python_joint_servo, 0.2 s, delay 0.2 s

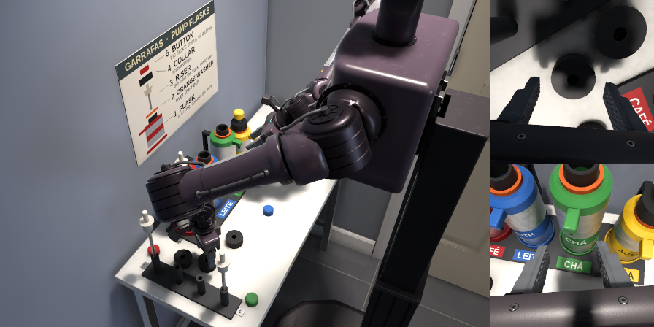R joints 68 65 -126 122 16 -45 80, 434 -188 226, 68 16 -71, 25 -97 3, 50. L joints 65 28 -118 80 -47 -16 -163, 407 154 59, 0 0 -100, 83 -56 0, 69. Torso joints 939. Base. Camera -57 784 1111, 35 -66 -67, -88 -47 0
right.servo_j([1.183, 1.132, -2.200, 2.133, 0.284, -0.791, 1.395])
right.gripper.move(0.050)
left.servo_j([1.129, 0.489, -2.053, 1.391, -0.822, -0.271, -2.836])
left.gripper.move(0.069)
torso.move(0.939)
base.move(0.000, 0.000, 0.000)

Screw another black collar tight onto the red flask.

right.servo_j([0.784, 0.962, -2.150, 1.934, 0.949, -0.575, 0.960])
left.servo_j([1.128, 0.489, -2.053, 1.391, -0.821, -0.271, -2.836])
